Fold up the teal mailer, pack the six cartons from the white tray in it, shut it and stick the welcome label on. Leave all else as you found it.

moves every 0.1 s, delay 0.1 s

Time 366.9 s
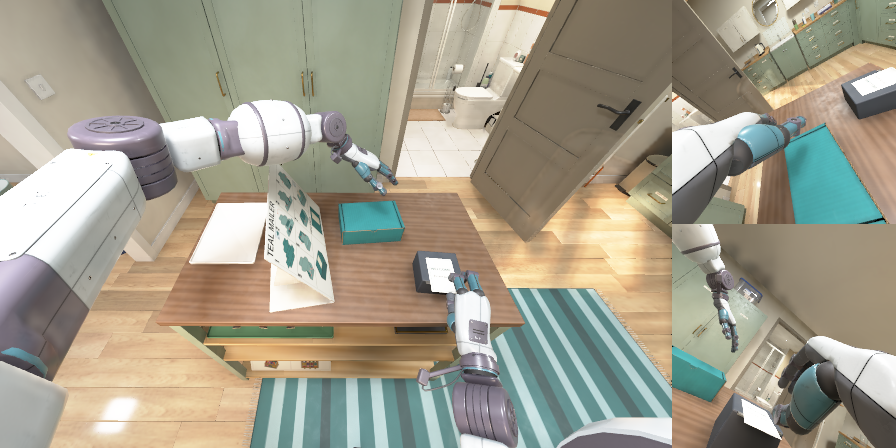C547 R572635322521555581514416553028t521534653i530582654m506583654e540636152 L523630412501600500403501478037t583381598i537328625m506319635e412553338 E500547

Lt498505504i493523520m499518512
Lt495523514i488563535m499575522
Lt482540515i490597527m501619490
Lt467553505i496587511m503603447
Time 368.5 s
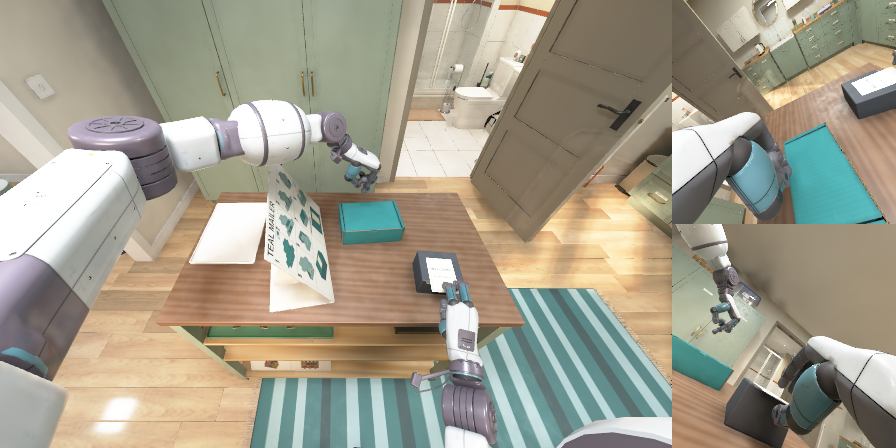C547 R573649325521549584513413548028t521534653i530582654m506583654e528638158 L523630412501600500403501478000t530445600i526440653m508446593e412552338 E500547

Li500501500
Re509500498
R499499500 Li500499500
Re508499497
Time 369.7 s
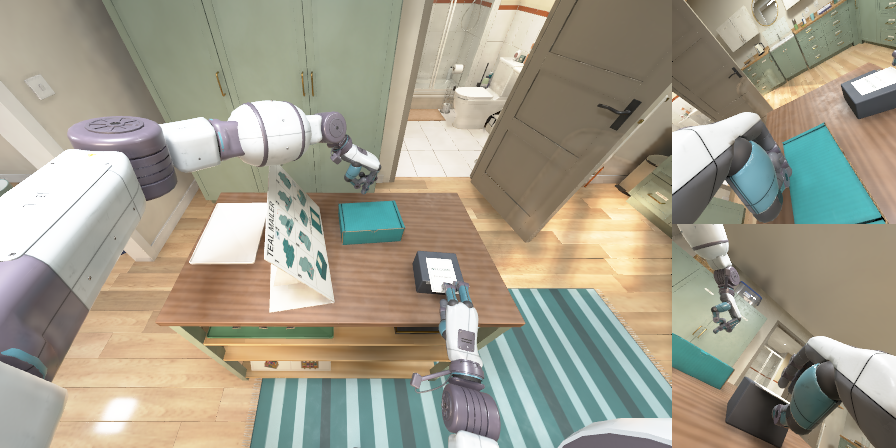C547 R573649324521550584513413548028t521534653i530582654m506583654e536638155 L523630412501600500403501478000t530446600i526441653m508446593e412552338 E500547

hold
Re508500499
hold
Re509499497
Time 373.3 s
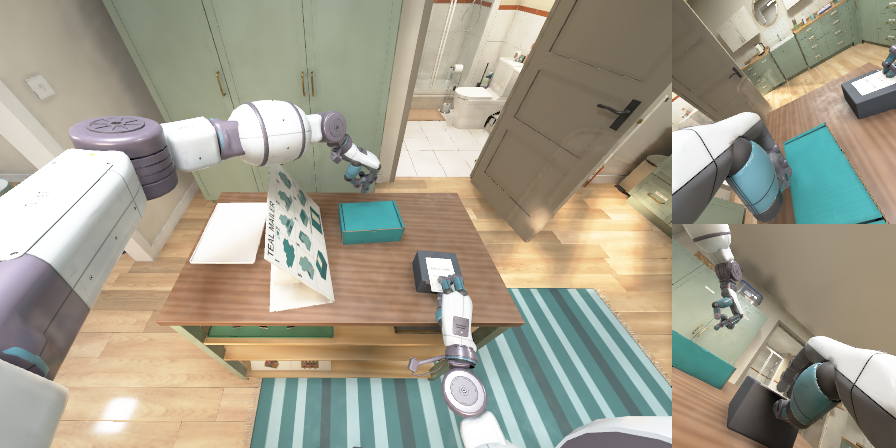C547 R573651332521550584512413548010t521542653i530573654m506572654e577638160 L523630412501600500403501478000t530446600i526441653m508446593e412553338 E500547

R500501499t500504500i500496500m499500500
Ri500501500m500500499
Rt500504500i500501500
Rt500504500
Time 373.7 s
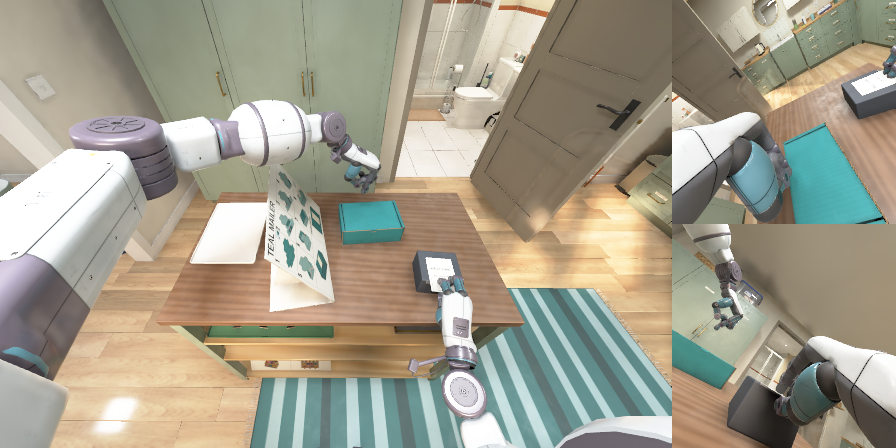C547 R573651332521550584512413548006t522546653i530572655m506572655e578638160 L523630412501600500403501478000t530446600i526441653m508446593e412553338 E500547

hold
R500495500t500504500
R500488501t500502499i500497499
R500478502t500506498i500494498m500497499e490502498
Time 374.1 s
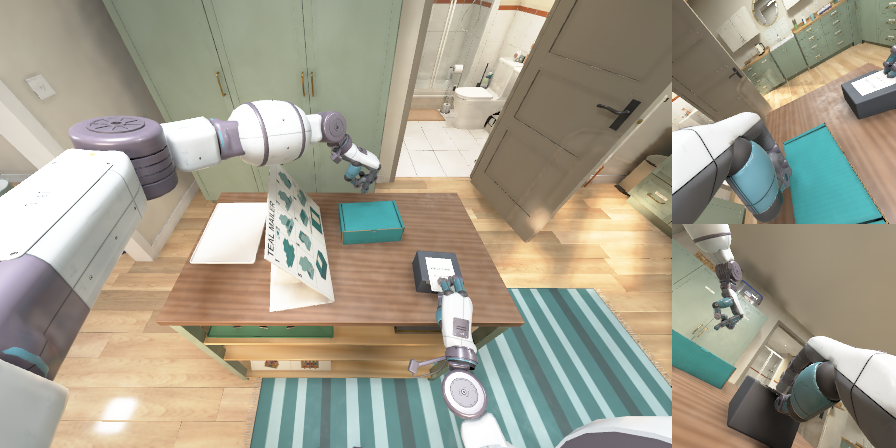C547 R573650331521550584512413548003t522549653i530572655m506572655e577638160 L523630412501600500403501478000t530446600i526441653m508446593e412553338 E500547

R499469502t501509496i500491497m500495498e504500501
R493468511501499500500t501509497e514504513
R485474524501498500500e516512528
R478481536502497500500m500498499e509520541
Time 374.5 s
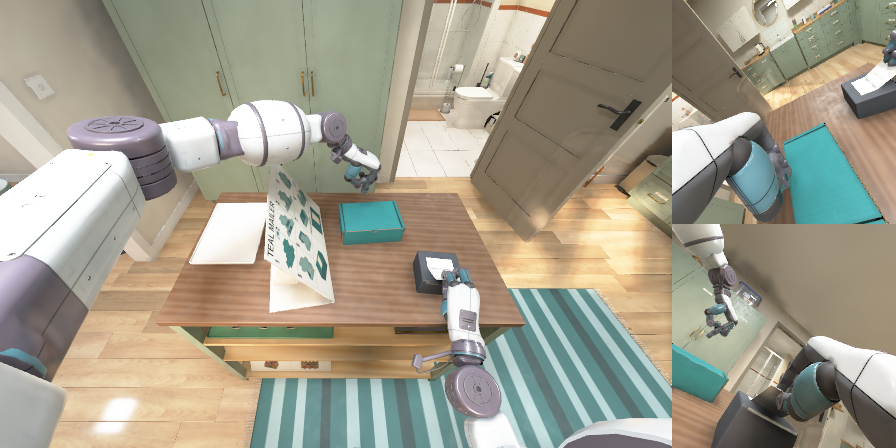C547 R571638335520549585512413548000t522552652i530568654m506570654e579641165 L523630412501600500403501478000t530446600i526441653m508446593e412552338 E500547

R473489541501496500500e507521548
R471490544501496500500e507521551
R472488544501496500500e507518554 L500496501500500500500
R472494542501496500500e502516552 L500501499
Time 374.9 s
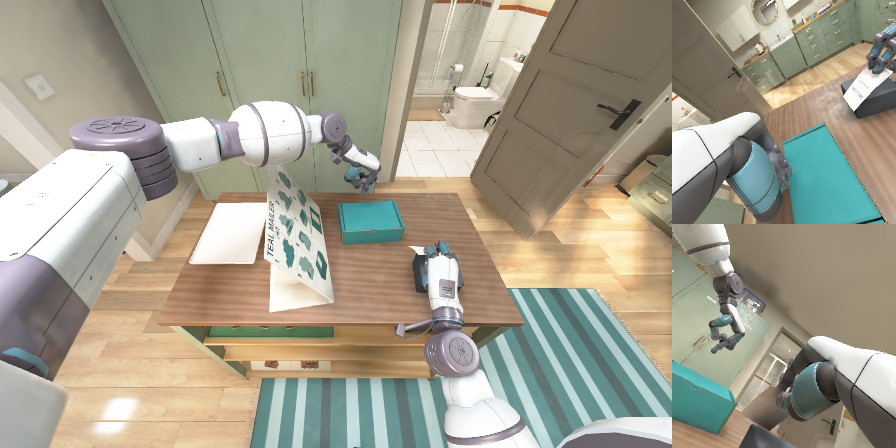C547 R560632352516548586510412547000t522552652i530568654m506570654e582649186 L523629412501600500403501478000t530446600i526441653m508446593e412552338 E500547

R472495543502496500500e498514551
R471496544502495500500e494513551
R471498544501495500500e492511549
R471502543501496500500e489509547
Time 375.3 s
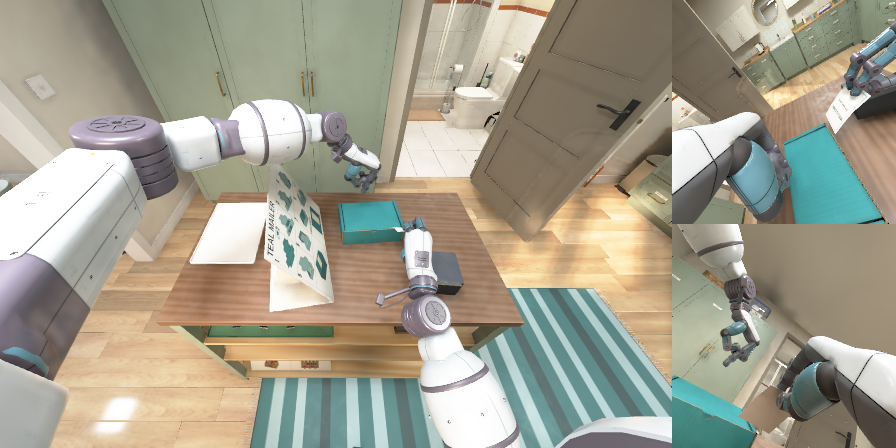C547 R549630370512546588507411545000t522552652i530568654m506570654e579655207 L523630412501600500403501478000t530446600i526441653m508446593e412553338 E500547

R472501544501496500500e486507547
R472502544501495500500e484505545
R472504543501495500500e488502545
R479502531e498499534
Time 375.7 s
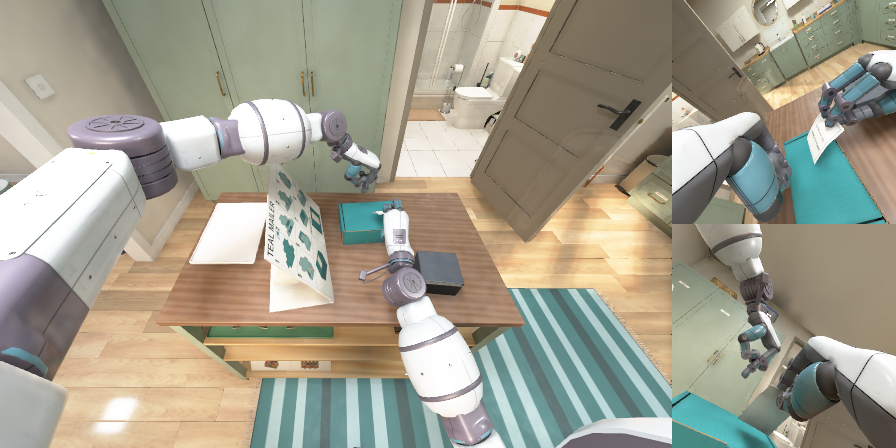C547 R537631389507544589504410544000t522552652i530568654m506570654e573657227 L523630412501600500403501478000t530446600i526441653m508446593e412553338 E500547

R491501514e503498517
hold
hold
hold
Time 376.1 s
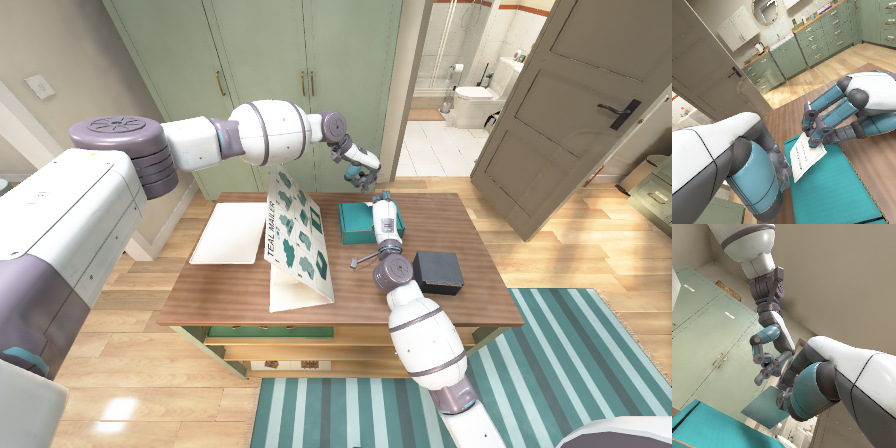C547 R533632395505544590503410544000t522552652i530568654m506570654e573657231 L523630412501600499403501478000t530446600i526441653m508446593e412553338 E500547

hold
hold
R500502501
hold
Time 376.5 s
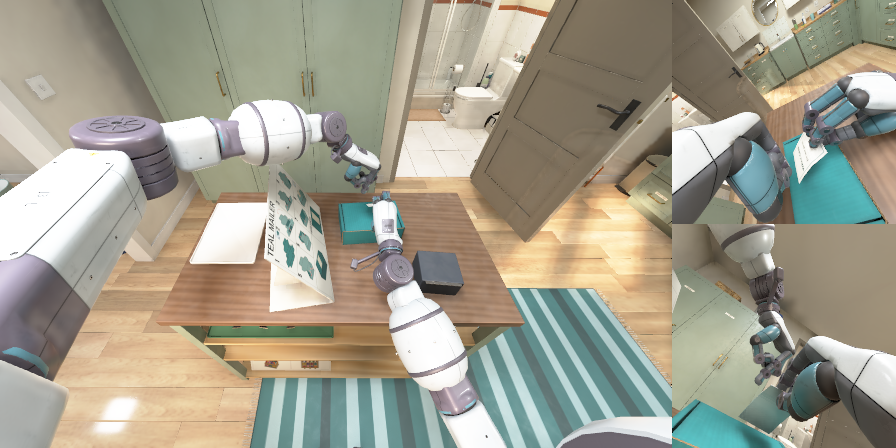C547 R533632395505544590503410544000t522552652i530568654m506570654e573657231 L523630412501600500403501478000t530446600i526441653m508446593e412553338 E500547

hold
hold
hold
R502503507500499500500
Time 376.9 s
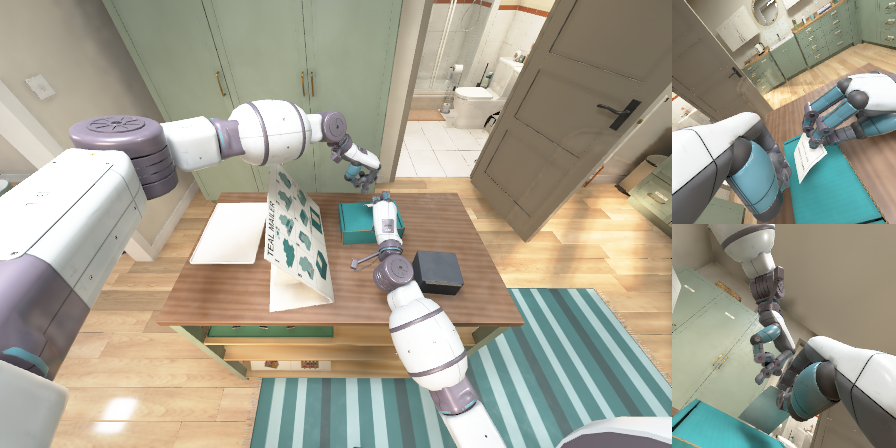C547 R533632395505544590503410544000t522552652i530568654m506570654e573657231 L523630412501600500403501478000t530446600i526441653m508446593e412553338 E500547

R504507511500498500500
R504512504
R502517493
R500519488e499502485
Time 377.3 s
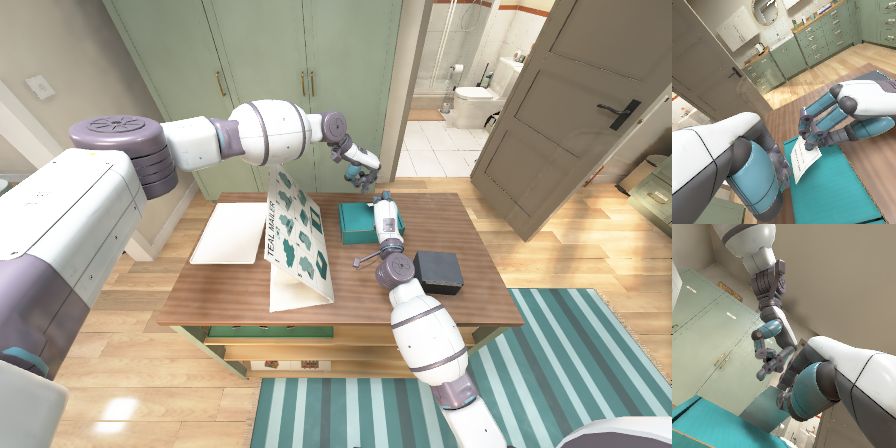C547 R534636397504544590502410544000t522552652i530568654m506570654e573657230 L523630412501600500403501478000t530446600i526441653m508446593e412553338 E500547

R500517490e510499491
R501516493e510498494
R501516496
R501516497
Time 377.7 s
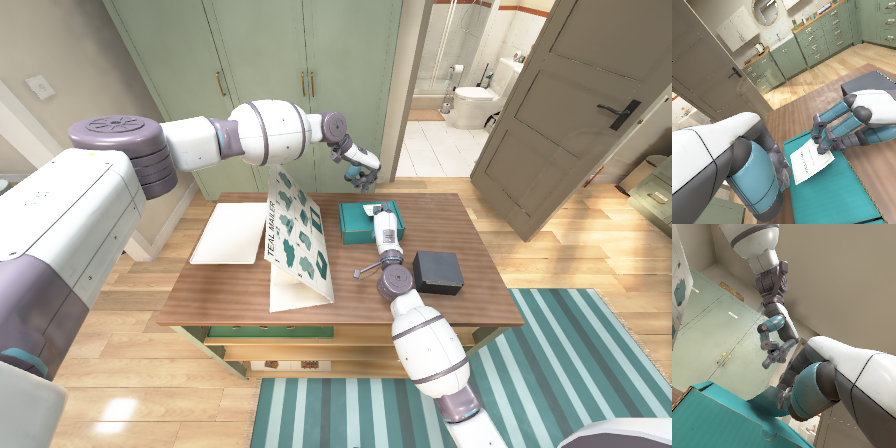C547 R534642393504544590502410544000t522552652i530568654m506570654e575657227 L523630412501600500403501478000t530446600i526441653m508446593e412552338 E500547

R500513498
R500506499
hold
hold
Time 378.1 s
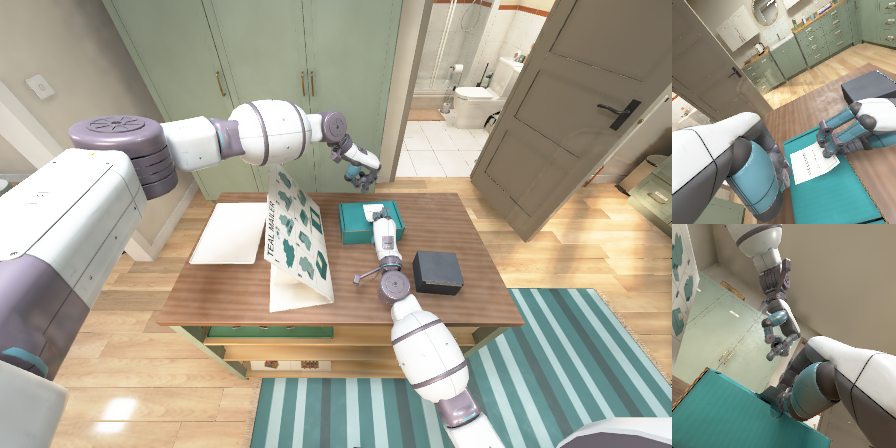C547 R534647392504544590502410544000t521552652i530568654m506570654e575657226 L523630412501600500403501478000t530446600i526441653m508446593e412552338 E500547

hold
L512514502
L523527504
L530537503500501500500e533521505
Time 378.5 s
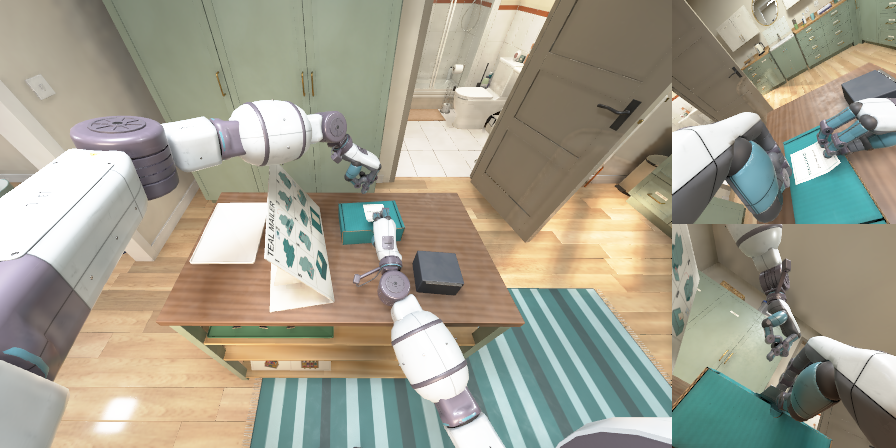C547 R535646393504544590502410544000t521552652i530568654m506570654e575657226 L527633413501600499402501478000t530446600i526441653m508446593e418557339 E500547

L527533505
L518525503
L508520501
L502515500
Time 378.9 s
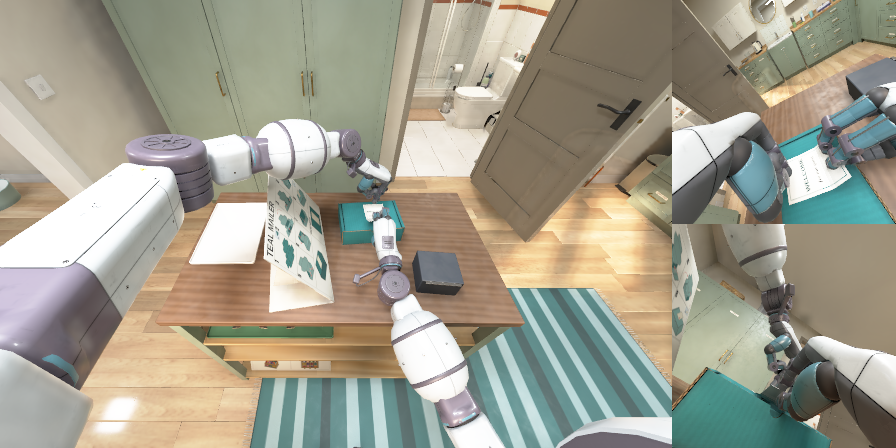C547 R534647392504544590502410544000t522552652i530568654m506570654e575657226 L535645414501600499402501479000t530446600i526441653m508446593e426562340 E500547

L501513499
L500508500
L499503500i500498501
L499496499
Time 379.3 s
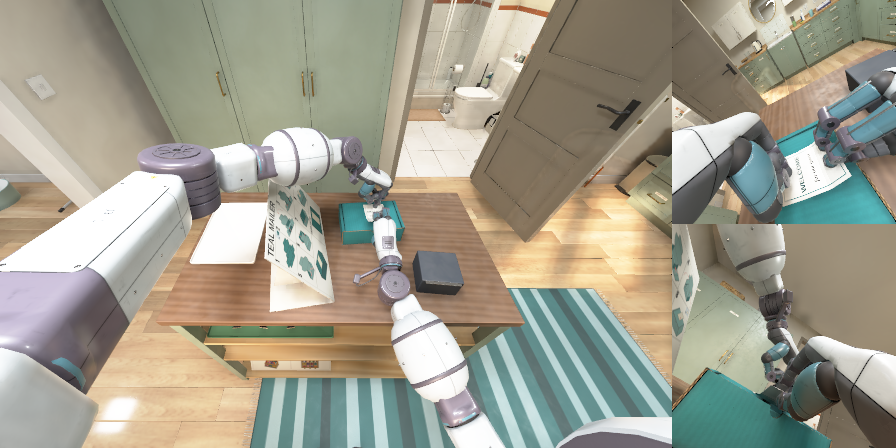C547 R534647392504544590502410544000t522552652i530568654m506570654e575657226 L536649414501600500402501478000t530447600i526441653m508446593e428565340 E500547

L500488497i499498501
L501487488e489486501
L502493479i500501500e486486500
L501503482
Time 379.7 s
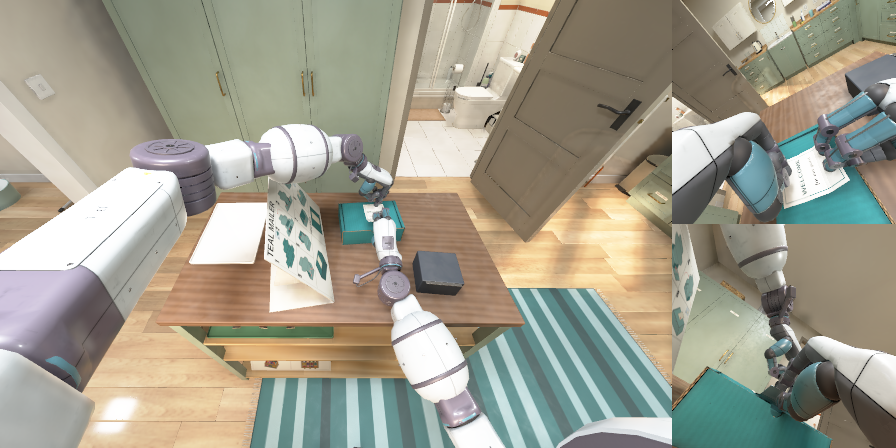C547 R534646392504544590502410544000t522552652i530568654m506570654e575657226 L536645410501600500402501478000t530446600i526439654m508446593e424561339 E500547

L500510492
L500511499
L501511499
L501507499
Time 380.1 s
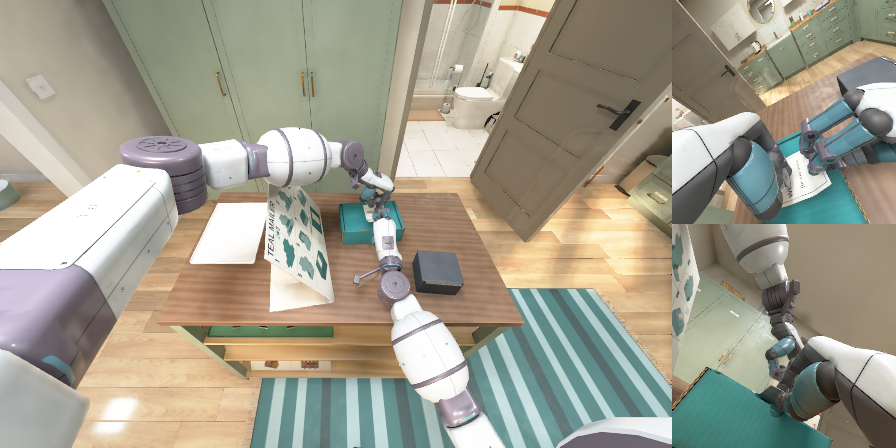C547 R534647392504544590502410544000t522552652i530568654m506570654e575657226 L536649407501600500402501478000t530446600i526440654m508446593e423563339 E500547

hold
hold
R500499500t501504499i500497499m500499500
R500498501t501500500i500499500m500499500
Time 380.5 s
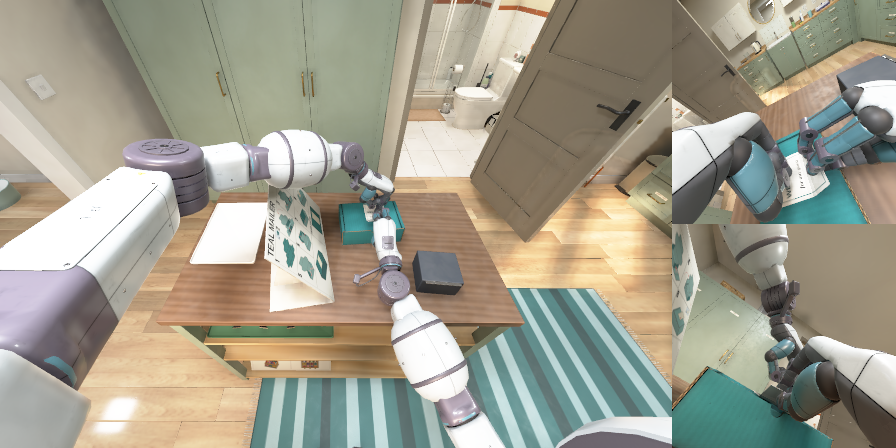C547 R534647393504544590502410544000t522552652i530568654m506570654e575657226 L537649407501600500402501478000t530446600i526441653m508446593e423563339 E500547

R500497501t500499500i500501500m500501500 Li499498501
R500496502t500501500i500500499m500500499
R500497502t500501500i500501500m500501500
R500497502i500500501 L499505499i500499500
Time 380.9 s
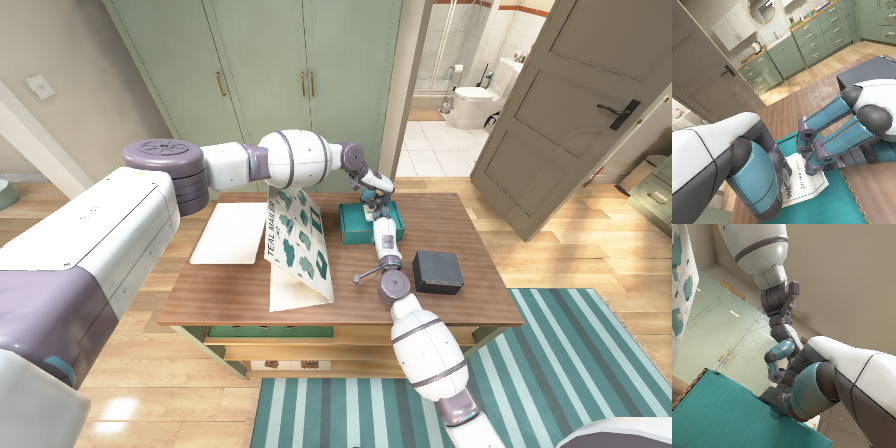C547 R534646393504544590502410544000t521550653i530569653m506571653e575657227 L537649407501600500402501478000t530446600i526441653m508446593e423563339 E500547

R500498501t500498499i500503500m500504500 Li500498501
R501497501t500491499i500507500m500507500
R500498496t500487499i500508500m500507500 Li499497501
R500498491t500487500 Li499499500
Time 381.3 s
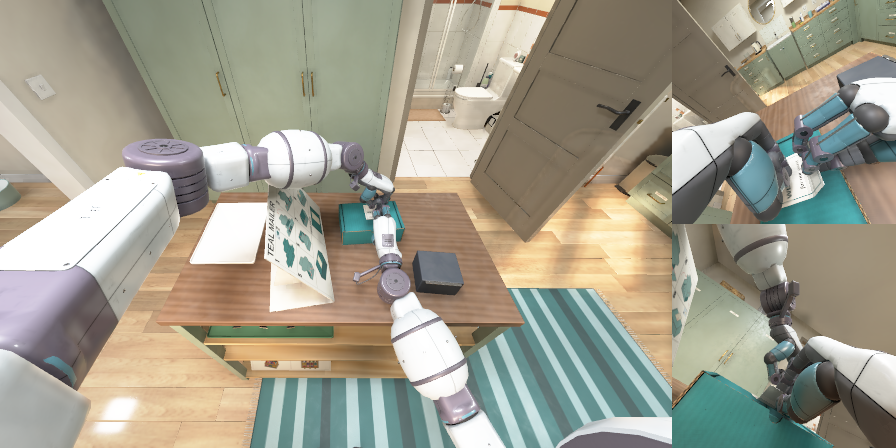C547 R534645393504544590502410544010t522544652i530573654m506576654e575657227 L537649407502600500402502478000t530445600i526441654m508446593e423563339 E500547

R499499488t500491500m500501501 Li499500500
R500501487t500492500 Li499497501
R499501487t499494500i500501500
R499501486t499493501m500501500 Li499495502
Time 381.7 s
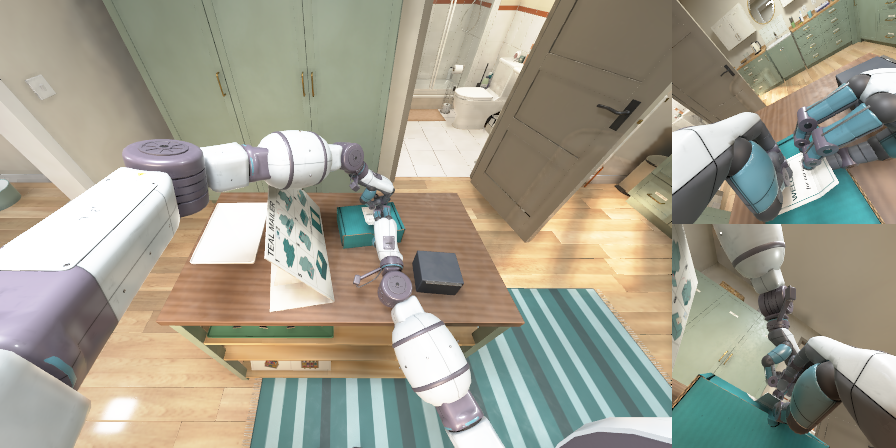C547 R535644389504544590502410544020t522537652i530577654m506578655e576657223 L537649407501600499402501478000t530446600i526443653m508446593e423563339 E500547

R499499485 Li499496501
R499495483t500491502i500503501m500502500 Li499495502
R499490481m500502500
R498485480 Li498492503
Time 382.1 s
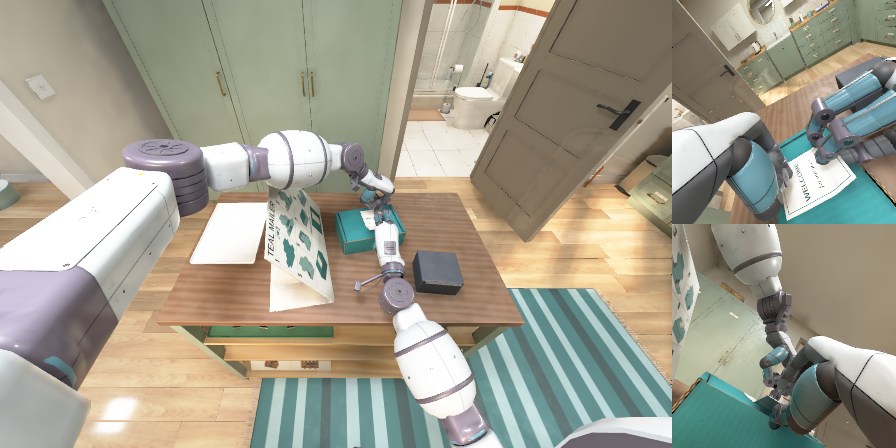C547 R534643383504544590502410544028t521531654i530579655m506580655e577656217 L537649406501600499402501478000t530446600i527444652m508446593e423563339 E500547

R498488486t500500499 Li498493502
R499494493t500505499 Li499493502
Rt500507499 Li499494502
Rt500508499 Li498493502
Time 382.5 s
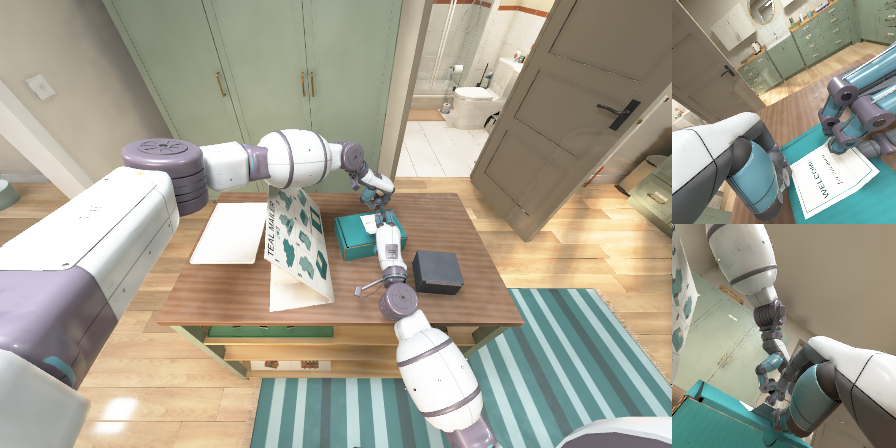C547 R534639379504544590502410544034t521527654i530581655m506581655e578656215 L537649407502600500402501478000t530446600i526442653m508446593e423563339 E500547

R500501499t500509499
R500504499t500508499 Li498492502
R500509500t501507499 L500505501
R500512501 L500499501
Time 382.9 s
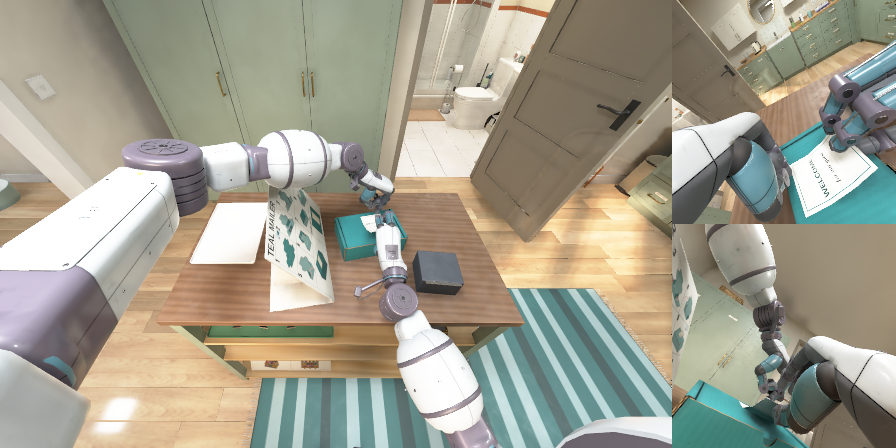C547 R534640379504544590502410544025t521536653i530581655m506581655e577656214 L536649407501600500402501478000t530446600i526441653m508446593e423563339 E500547

R500511502 L500494501
R500506501t501500500 L500489501
Rt500499500 L499487498i500499500
Rt500498501 L493493484i500500501e484488499
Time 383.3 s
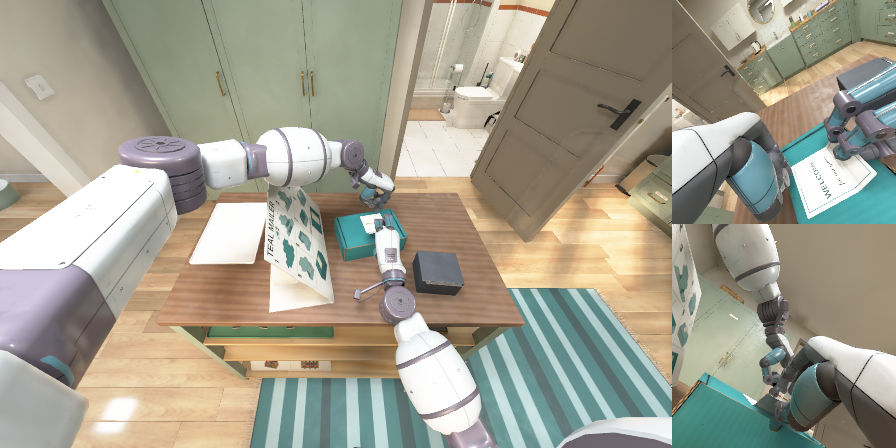C547 R534643379504544590502410544021t522539652i530581655m506581655e577656213 L536646407501600500402501478000t530446600i526439654m508446593e422561339 E500547

Rt500497501 L487500473
R499501500 L488507479i500501500
Rt500497501 L494512492i500502500
Rt500497500 L500515500i500503499
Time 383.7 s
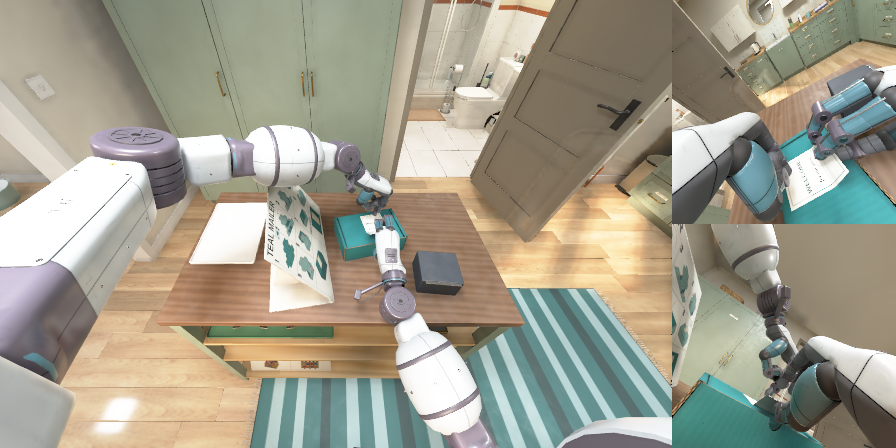C547 R534643379504544590502410544024t521537653i530581655m506581655e577656214 L533646399501600500402501478000t530445600i526439654m508446593e415558338 E500547

R501502501 L501515501i500501500
hold
L499505499
hold
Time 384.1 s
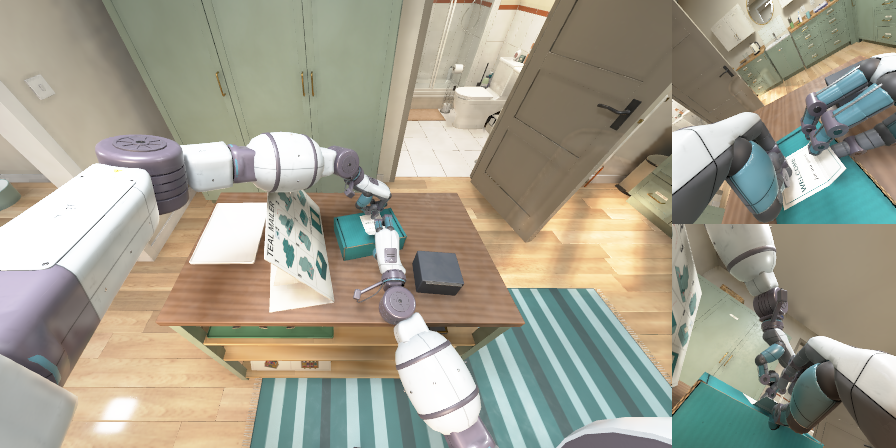C547 R534644379504544590502410544026t522534653i530581655m506581655e577656214 L532649399501600500402501478000t530446600i526441653m508446593e415561338 E500547

Li500499500
hold
Li500498501
Li499497501
hold
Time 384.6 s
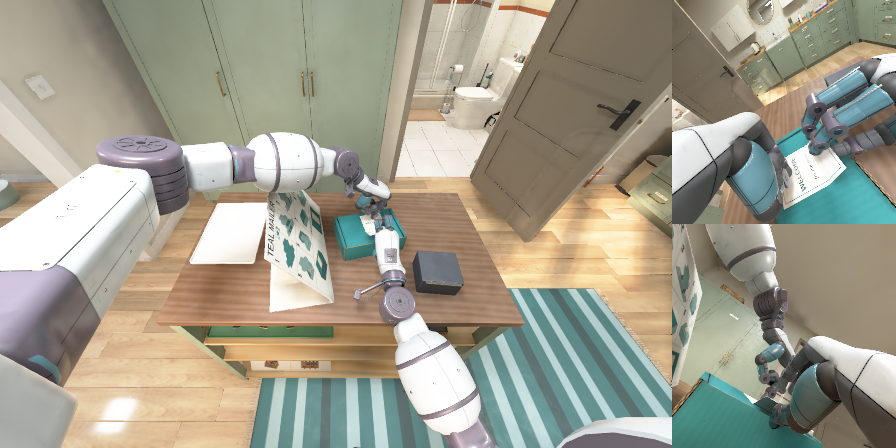C547 R534644379504544590502410544025t521535653i530581655m506581655e577656214 L533649399502600500402501478000t530446600i526441653m508446593e415561338 E500547

hold
R500499499
R500499498
R500498497t500500501
R500498496
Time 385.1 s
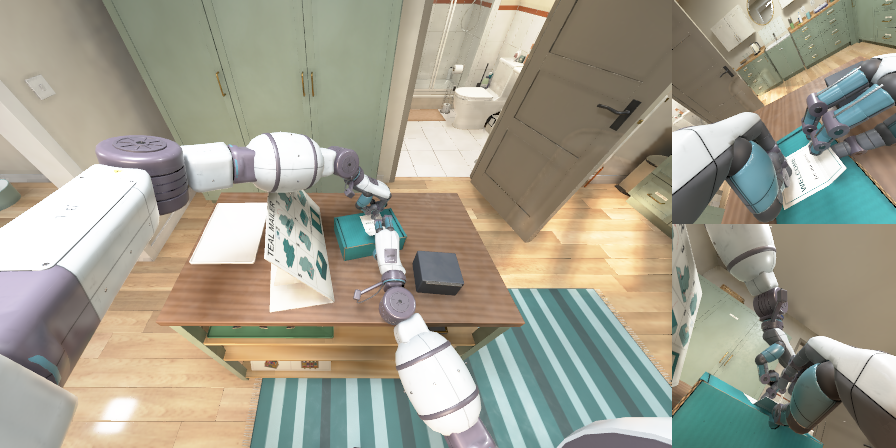C547 R534644378504544590502410544026t521534653i530581655m506581655e577656213 L533649399502600500402501478000t530446600i526441653m508446593e415561338 E500547

Rt500501500 Li499497501
hold
Li499496501
hold
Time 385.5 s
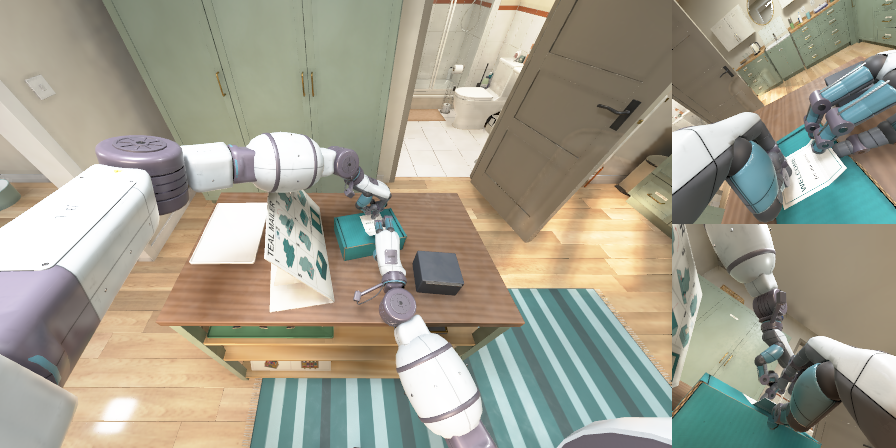C547 R534643377504544590502410544025t522535654i530581655m506581655e577656213 L533649399502600500402501478000t530446600i526441653m508446593e415561338 E500547

hold
hold
R501499501
hold
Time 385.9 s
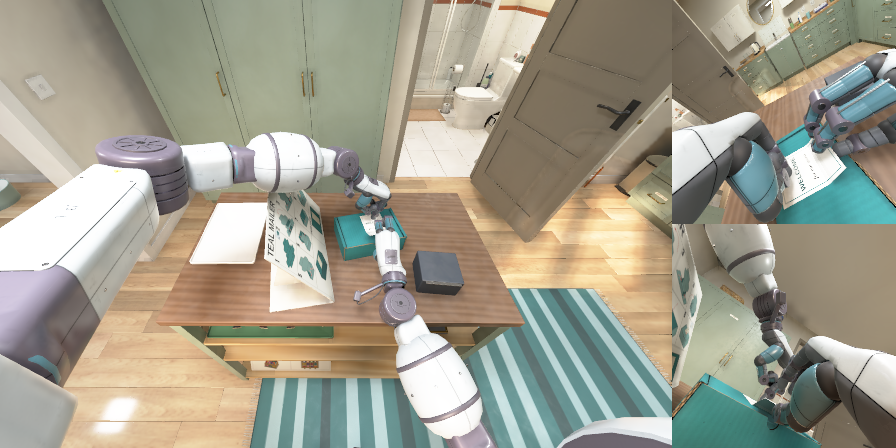C547 R534643377504544590502410544025t522535654i530581655m506581655e577656213 L533649399501600500402501478000t530446600i526441653m508446593e415561338 E500547

hold
hold
R500500495 Li499495501
R500499490
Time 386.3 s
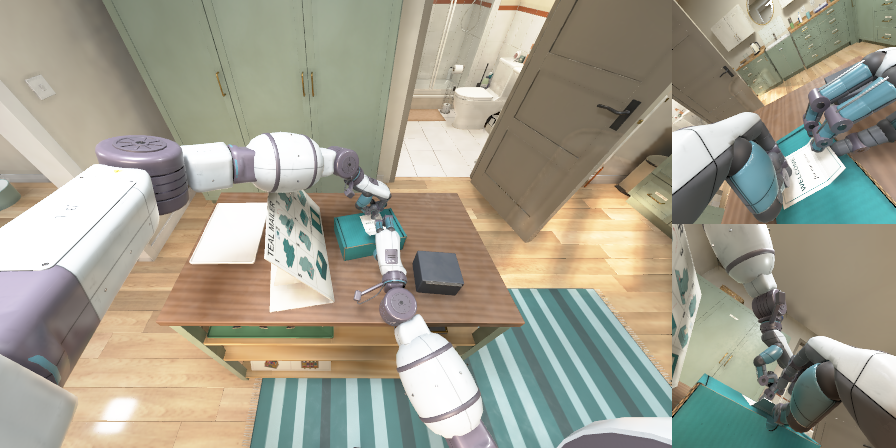C547 R534643377504544590502410544025t522535654i530581655m506581655e577656213 L532649399501600500402501478000t530446600i526441653m508446593e415561338 E500547

R500498487
R501495487 L500504500i499494502
R502489486 L500496499
R505482487t500499500m500501500e505497488 L501489496
